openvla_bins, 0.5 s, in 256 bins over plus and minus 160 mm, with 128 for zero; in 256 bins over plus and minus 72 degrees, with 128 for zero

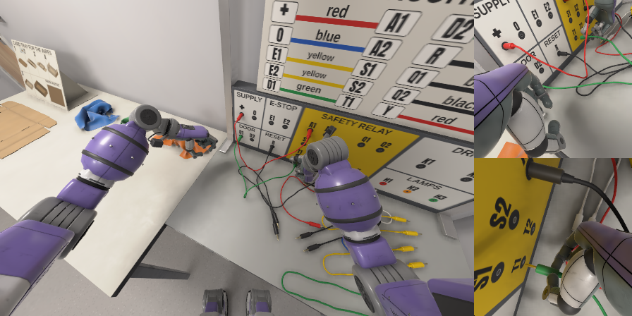R 213 24 600, -40 -12 91, 64 68 37, 1, tips 18 35 106, 18 57 108, 6 45 63, -10 43 56. L -112 -16 580, 23 68 70, -86 48 -18, 11, tips 17 -29 107, 17 -66 108, 7 -44 74, -10 -40 66. Base. Head 0 52. Camera 1361, 0 -62 -79

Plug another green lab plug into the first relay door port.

131 123 132 128 128 128 1 128 128 128 128 128 128 128 128 128 128 128 128 128 128 128 128 128 128 30 128 128 128 128 128 128 128 128 128 128 128 128 128 128 128 128 128
